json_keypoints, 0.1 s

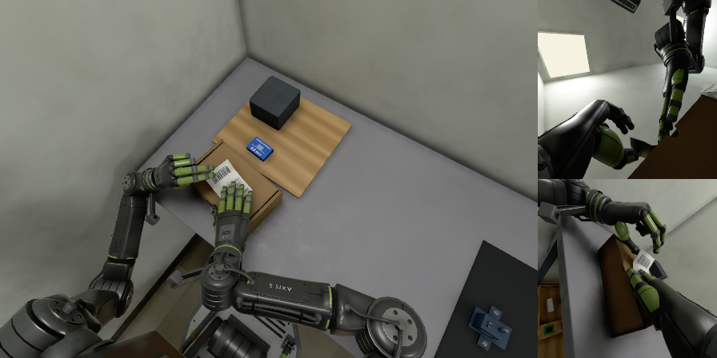R 353 155 43, 26 0 -97, 71 68 19, 33, tips 56 104 74, 26 148 91, 4 157 97, -17 145 97, -40 123 85. L 413 271 133, 74 -65 -15, 12 35 -93, 29, tips 17 -21 125, 24 -64 125, 6 -65 125, -10 -40 65, -22 -40 58. Base. Camera 302 -23 710, 29 26 -92, 57 -82 -5
{"right": {"points": [321.6, 154.8, 158.5, 333.9, 137.1, 37.5, 371.8, 173.2, 47.8], "thumb": [55.7, 104.2, 74.0], "index": [26.2, 147.8, 91.5], "middle": [4.0, 157.0, 97.3], "ring": [-17.2, 145.3, 97.0], "little": [-39.9, 122.9, 85.2]}, "left": {"points": [323.4, 349.0, 151.0, 415.6, 279.5, 110.3, 409.8, 262.3, 155.7], "thumb": [16.5, -20.7, 125.0], "index": [23.5, -64.5, 125.4], "middle": [6.2, -64.5, 125.4], "ring": [-9.8, -40.2, 64.9], "little": [-21.8, -39.7, 58.3]}, "base": [0.0, 0.0, 0.000]}

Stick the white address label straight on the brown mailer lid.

{"right": {"points": [324.4, 155.9, 152.6, 338.9, 139.8, 33.1, 365.9, 165.4, 38.8], "thumb": [55.7, 104.6, 74.2], "index": [28.4, 141.5, 98.9], "middle": [5.1, 151.8, 103.6], "ring": [-17.2, 145.2, 97.1], "little": [-40.6, 123.4, 84.6]}, "left": {"points": [326.6, 367.0, 151.8, 418.5, 296.1, 115.6, 413.8, 282.3, 151.9], "thumb": [14.7, -29.9, 123.7], "index": [23.5, -64.6, 125.4], "middle": [6.1, -64.7, 125.4], "ring": [-9.9, -40.3, 65.7], "little": [-20.8, -39.7, 59.1]}, "base": [0.0, -0.1, 0.000]}
